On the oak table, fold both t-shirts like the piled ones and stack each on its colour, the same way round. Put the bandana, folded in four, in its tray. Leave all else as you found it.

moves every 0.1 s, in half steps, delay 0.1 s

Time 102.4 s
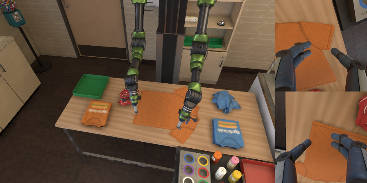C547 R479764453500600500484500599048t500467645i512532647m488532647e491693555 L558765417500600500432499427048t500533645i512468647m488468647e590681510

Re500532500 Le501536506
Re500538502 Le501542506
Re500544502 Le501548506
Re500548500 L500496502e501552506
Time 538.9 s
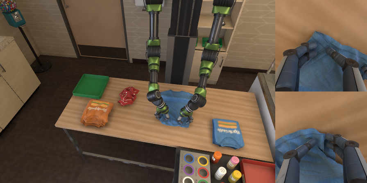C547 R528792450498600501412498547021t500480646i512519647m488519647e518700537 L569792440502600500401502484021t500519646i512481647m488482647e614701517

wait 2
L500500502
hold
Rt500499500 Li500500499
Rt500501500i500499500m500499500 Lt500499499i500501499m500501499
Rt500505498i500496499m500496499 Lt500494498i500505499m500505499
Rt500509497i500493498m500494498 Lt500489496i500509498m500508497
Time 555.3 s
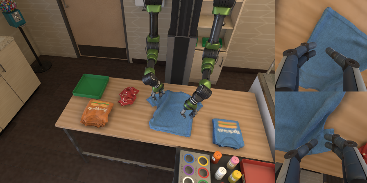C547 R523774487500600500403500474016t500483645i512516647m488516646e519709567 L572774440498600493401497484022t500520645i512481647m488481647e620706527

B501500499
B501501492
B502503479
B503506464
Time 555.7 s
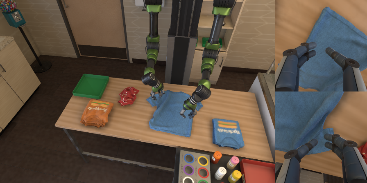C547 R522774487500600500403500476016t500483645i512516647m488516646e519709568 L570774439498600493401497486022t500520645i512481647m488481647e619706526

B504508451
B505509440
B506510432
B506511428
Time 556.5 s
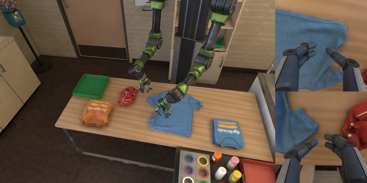C547 R497774507500600500401500512016t500483645i512516647m488516646e524709582 L526774445496600494403497523022t500520645i512481647m488481647e604706509

B504506458
B503504473
B501502488
hold
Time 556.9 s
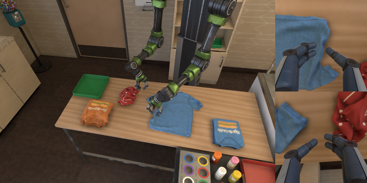C547 R492774515500600500403500523016t500483645i512516647m488516646e527709587 L513774450495600495406498533022t500520645i512481647m488481647e596706504

hold
R506500497500496500500 L500500498 B500500500
R509504493500492500500 L497502494500498500500
R513506489500488500500 L495504490500496500500
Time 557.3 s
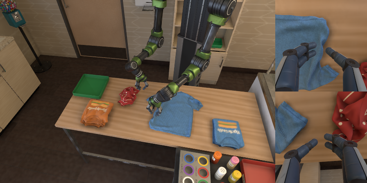C547 R492774514500600500402500522016t500483645i512516647m488516646e527709587 L513774450495600495406497533022t500520645i512481647m488481647e596706504

R515508489500488500500 L495504488
R515506489500488500500 L495504488500496500500
R515506489500488500500 L497504488500496500500
R515506489500488500500 L497506490
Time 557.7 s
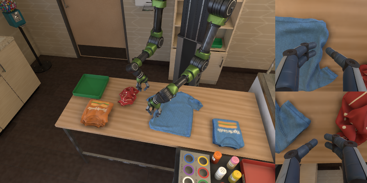C547 R494775512500600500401500515016t500483645i512516647m488516646e526709586 L512775447496600495405497531022t500520645i512481647m488481647e594705502

R517508488500486500500 L497506490498496498500
R517506488500486500500 L495506490
R515506487500486500500 L495504488500496500500
R515506487500488500500 L495504488500496500500
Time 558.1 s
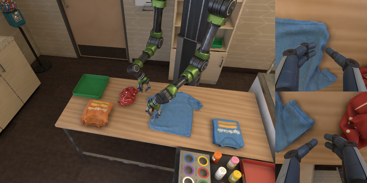C547 R496777511500600500400500509016t500483645i512516647m488516646e526709584 L511776446496600494404498529022t500520645i512481647m488481647e593705501

R515506487500488500500 L495504488500496500500
R515508489500488500500 L497504490500496500500
R515508491500488500500 L495504490500496500500
R515506489498486500500 L495504490500496500500
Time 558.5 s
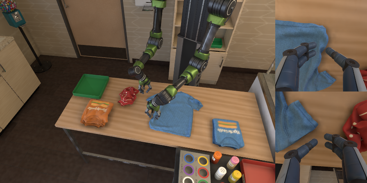C547 R499778508500600500400500502016t500483645i512516647m488516646e525708582 L510777444497600494404498527022t500520645i512481647m488481647e592704500

R515506489498486500500 L495504490498496500500
R515506489500488500500 L495504488498496500500
R515508489500488500500 L497506488
R517506488500488500500 L497506488500496500500
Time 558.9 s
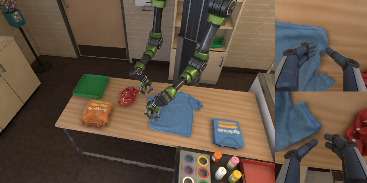C547 R501779506500600500400500495016t500483645i512516647m488516646e524708580 L509778442497600494403499525022t500520645i512481647m488481647e591704499

R517506488500486500500 L495506490500496500500
R515506489500486500500 L495504490500496498500
R515506487500486500500 L495504490500496498500
R515506487500488500500 L495504488
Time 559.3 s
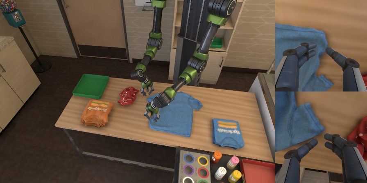C547 R503780504500600500401500486016t500483645i512516647m488516646e524708578 L508779440498600494403499523022t500520645i512481647m488481647e588702497

R515508489500488500500 L497504490500496500500
R515508489500488500500 L497504488
R515506489500488500500 L495504488498496500500
R515506489500488500500 L495504490498496500500
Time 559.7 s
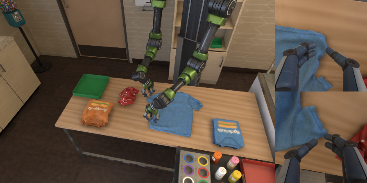C547 R505782502500600500402500481016t500483645i512516647m488516646e523707576 L508780438498600494402499521022t500520645i512481647m488481647e587702495

R515506489500488500500 L495504490500496500500
R511504493500490500500 L497504494500496500500
hold
hold
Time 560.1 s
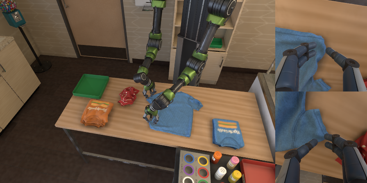C547 R507783500500600500403500475016t500483645i512516647m488516646e523707573 L507781436498600493402499519022t500520645i512481647m488481647e586701494

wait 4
R500500502
hold
hold
R500508504498498500500 L500510500502502498500
R500518504498494502500 L500522498506504495500
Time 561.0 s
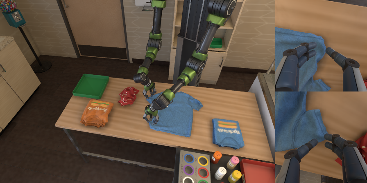C547 R507783500500600500403500474016t500483645i512516647m488516646e523707573 L507781436498600493402500519022t500520645i512481647m488481647e586701494

R500526504498492502500 L500530498508504495500
R500526502498492504500 L500532498508504495500
R500526502498492502500 L500530498506504495500
R502524502500494502500 L500528500
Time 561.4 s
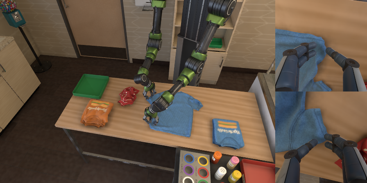C547 R507787500498600500405498470016t500483645i512516647m488516646e523707572 L507786436501600497402501521022t500520645i512481647m488481647e581698489

R502522502500496502500 L500524500504502498500
R502520502500496502500 L502522502
R502518504 L502518500
R500516502 L502518502
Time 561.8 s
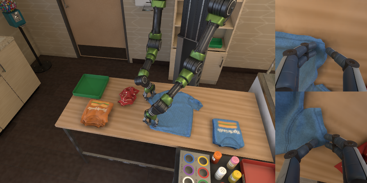C547 R507790500498600500405498468016t500483645i512516647m488516646e523706571 L506790436502600499403502522022t500520645i512481647m488481647e579695486

R500514502 L500516502
R500512502 L500514502
hold
hold
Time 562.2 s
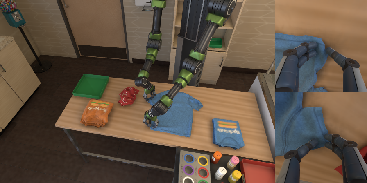C547 R507793501497600500406497467016t500483645i512516647m488516646e522706570 L506793436502600499403502522022t500520645i512481647m488481647e577694484

hold
hold
R502502502 L504500502t500498500i500502500m500502500
R506502503t500507498i500494498m500494499 Lt500492497i500506498m500506498
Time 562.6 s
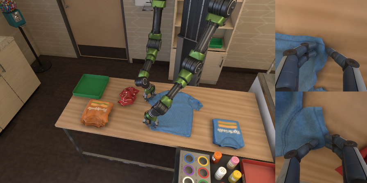C547 R507793501497600499406497467016t500483645i512516647m488516646e522706570 L506793436502600499403502522022t500520645i512481647m488481646e576693484

Rt500518492i500485494m500486495 L506500501t500482492i500515494m500514495
R508500503t500527485i500478490m500479490 L506500501t500473485i500522490m500522491
R508500503t500524486i500479490m500480490 L506498499t500477487i500520491m500520492
R510498505 L506498499t500483491m500515494
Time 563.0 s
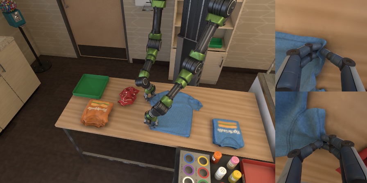C547 R508793501497600500406497467000t500497639i512506643m488505643e523706571 L507793435502600499403502522000t500505639i512492642m488493642e577694484

L506498501i500516494
R508500505 L506498501
Rt500517490 L508498501t500482490i500517493m500516493
Li500517492
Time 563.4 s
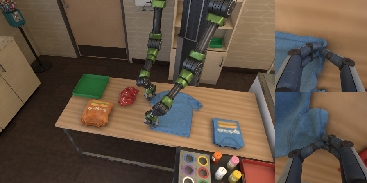C547 R509793501497600500406497467000t500497639i512506643m488505643e523706571 L508793435502600499403502522000t500505640i512493643m488493643e578694484

Ri500483491 Lt500481489m500516492
Rm500484492 Li500518492m500516492
Ri500482491
L502498502i500518491
Lm500517492
hold
Rm500484492 Lt500480488
hold
Li500518491
hold
Lm500517491
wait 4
R499492506500502498500 L500492502
R495486508 L498484502500500502500
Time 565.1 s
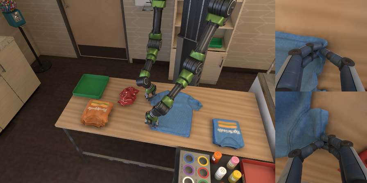C547 R509793501497600500406497467000t500497640i512505644m488505643e523706572 L508793435502600499403502522000t500505641i512493644m488494644e578694485

R491480513500504496500 L496478502500500504500
R493478515 L496476502
R495476516502504498500 L498474502
R499474516502504498500 L500476502500500502500
